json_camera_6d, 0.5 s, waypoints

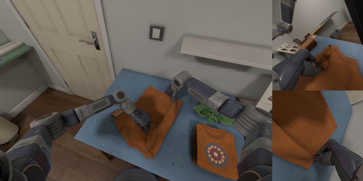R 260 48 785, 57 51 64, -69 -12 71, 0, tips 15 39 126, 16 54 126, 6 45 63, -10 43 56, -22 42 51. L 50 217 642, 29 75 60, -79 -17 59, 0, tips 15 -40 125, 16 -54 126, 6 -45 63, -10 -43 56, -22 -42 51. Base. Camera 1460, 0 -64 -77
{"right": {"position": [0.260, 0.048, 0.785], "rotation": [-0.443, 0.851, -0.282, -0.692, -0.125, 0.711], "gripper": 0.000, "thumb": [0.015, 0.039, 0.126], "index": [0.016, 0.054, 0.126], "middle": [0.006, 0.045, 0.063], "ring": [-0.010, 0.043, 0.056], "little": [-0.022, 0.042, 0.051]}, "left": {"position": [0.050, 0.217, 0.642], "rotation": [-0.546, 0.644, -0.536, -0.786, -0.173, 0.593], "gripper": 0.000, "thumb": [0.015, -0.040, 0.125], "index": [0.016, -0.054, 0.126], "middle": [0.006, -0.045, 0.063], "ring": [-0.010, -0.043, 0.056], "little": [-0.022, -0.042, 0.051]}, "base": [0.000, 0.000, 0.000]}

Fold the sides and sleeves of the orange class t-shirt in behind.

{"right": {"position": [0.260, 0.048, 0.785], "rotation": [-0.442, 0.851, -0.282, -0.693, -0.125, 0.710], "gripper": 0.023, "thumb": [0.015, 0.019, 0.124], "index": [0.015, 0.075, 0.126], "middle": [0.006, 0.043, 0.072], "ring": [-0.010, 0.042, 0.061], "little": [-0.022, 0.039, 0.057]}, "left": {"position": [0.050, 0.217, 0.642], "rotation": [-0.546, 0.644, -0.536, -0.786, -0.174, 0.593], "gripper": 0.023, "thumb": [0.015, -0.019, 0.124], "index": [0.015, -0.075, 0.125], "middle": [0.006, -0.043, 0.074], "ring": [-0.010, -0.040, 0.066], "little": [-0.021, -0.039, 0.057]}, "base": [0.000, 0.000, 0.000]}
